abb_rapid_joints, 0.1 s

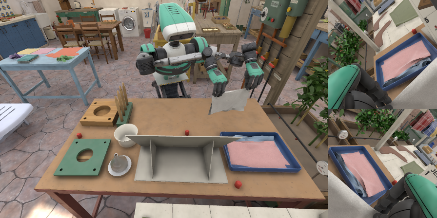R joints 117 17 -85 90 -118 81 -113, 597 58 219, 14 2 -99, 98 13 14, 0, tips 15 37 125, 21 50 125, 4 51 127, -13 47 122, -28 49 109. L joints 81 54 -40 104 63 -83 24, 604 244 219, 13 -2 -99, -97 22 -13, 0, tips 17 -34 124, 21 -48 125, 5 -46 126, -12 -47 122, -28 -49 110. Torso joints 163. Base. Camera 1170 -431 696, -74 22 -63, 32 95 -3
T_ROB_R: MoveAbsJ [116.9,16.6,-85.1,89.5,-118.1,80.6,-112.7], vmax, fine, tool0;
T_ROB_R: g_MoveTo 0.0;
T_ROB_R: Set_thumb [14.9,36.6,125.2];
T_ROB_R: Set_index [20.5,49.6,125.4];
T_ROB_R: Set_middle [4.4,50.8,126.7];
T_ROB_R: Set_ring [-12.8,47.0,122.0];
T_ROB_R: Set_little [-27.9,49.2,108.9];
T_ROB_L: MoveAbsJ [80.5,54.5,-39.5,104.1,63.0,-83.1,23.8], vmax, fine, tool0;
T_ROB_L: g_MoveTo 0.0;
T_ROB_L: Set_thumb [16.9,-34.4,124.4];
T_ROB_L: Set_index [20.6,-47.9,124.8];
T_ROB_L: Set_middle [4.6,-46.5,125.8];
T_ROB_L: Set_ring [-12.2,-46.9,121.7];
T_ROB_L: Set_little [-27.7,-49.3,109.6];
Set_torso [162.8];
Set_base [0.0,0.0,0.0];

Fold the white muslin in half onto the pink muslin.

T_ROB_R: MoveAbsJ [116.5,18.8,-84.8,90.3,-117.5,79.1,-115.4], vmax, fine, tool0;
T_ROB_R: Set_thumb [16.5,56.2,118.3];
T_ROB_R: Set_index [19.8,40.0,121.9];
T_ROB_R: Set_middle [4.8,43.5,123.1];
T_ROB_R: Set_ring [-12.7,47.6,121.8];
T_ROB_L: MoveAbsJ [80.8,53.5,-40.2,105.2,61.2,-84.1,26.8], vmax, fine, tool0;
T_ROB_L: Set_thumb [17.0,-51.4,119.0];
T_ROB_L: Set_index [19.6,-37.6,120.7];
T_ROB_L: Set_middle [4.6,-41.4,122.4];
T_ROB_L: Set_ring [-12.2,-47.6,121.7];
T_ROB_L: Set_little [-27.7,-49.7,109.6];
